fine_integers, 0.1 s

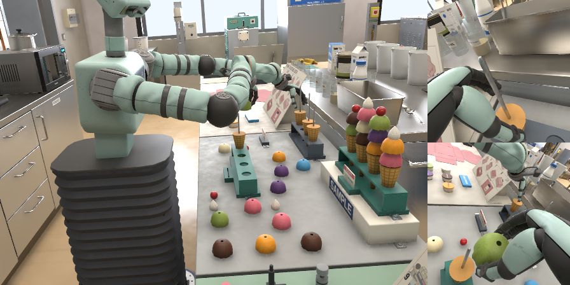R 457 93 1047, -26 26 -93, 71 70 0, 46, tips 13 8 105, 18 66 105, 3 66 105. L 734 350 964, 32 -32 -89, -71 -70 0, 68, tips 13 1 105, 18 -79 105, 3 -79 105. Base. Camera 317 -1215 1398, 1 94 -35, 100 -3 -6
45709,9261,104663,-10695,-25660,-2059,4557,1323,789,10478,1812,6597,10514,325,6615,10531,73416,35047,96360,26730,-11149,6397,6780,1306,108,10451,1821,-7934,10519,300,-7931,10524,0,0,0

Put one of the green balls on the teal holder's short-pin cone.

44966,10114,104205,-10698,-25662,-2053,3059,1388,2296,10361,1773,5766,10415,347,5990,10417,73416,35055,96348,26728,-11151,6398,6775,1318,51,10439,1815,-7887,10515,307,-7865,10523,8,10,-1
